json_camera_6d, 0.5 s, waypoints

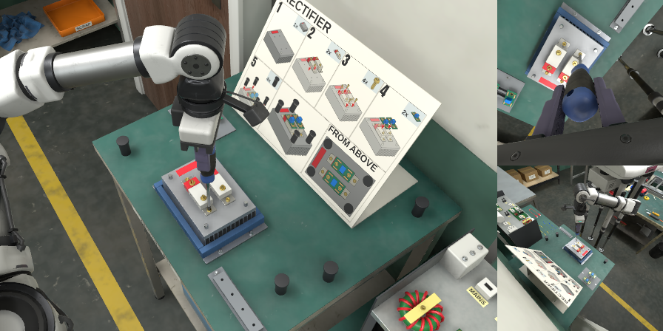R -69 -19 850, -2 59 80, -15 79 -59, 33. Base. Camera 906, 0 -60 -80
{"arm": {"position": [-0.069, -0.019, 0.850], "rotation": [0.988, 0.136, -0.072, -0.152, 0.792, -0.591], "gripper": 0.033}, "base": [0.000, 0.000, 0.000]}

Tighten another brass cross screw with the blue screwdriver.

{"arm": {"position": [-0.071, -0.014, 0.849], "rotation": [0.210, 0.782, -0.586, -0.978, 0.161, -0.135], "gripper": 0.024}, "base": [-0.001, 0.000, 0.000]}
